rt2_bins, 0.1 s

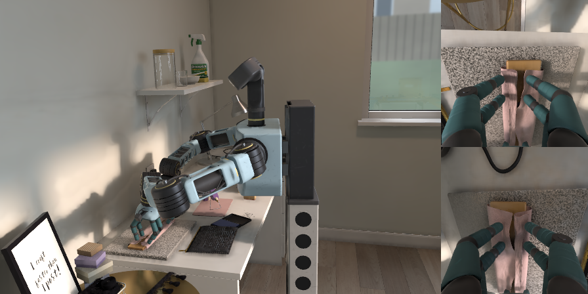R 438 -53 51, 17 -3 -99, -97 16 -17, 33, tips 18 -26 132, 19 24 131, -19 23 131, -19 -24 131. L 464 124 51, 17 -3 -98, 97 -17 18, 33, tips 19 26 132, 19 -24 131, -19 -23 131, -19 24 132. Base. Camera 8 1431 693, 12 -97 -23, -99 -12 -4

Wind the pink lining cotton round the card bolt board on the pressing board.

0 132 127 129 128 128 128 149 128 128 128 128 126 128 128 128 128 128 128 128 134 127 129 128 128 128 147 128 128 128 128 128 128 128 128 129 128 127 129 128 128 128
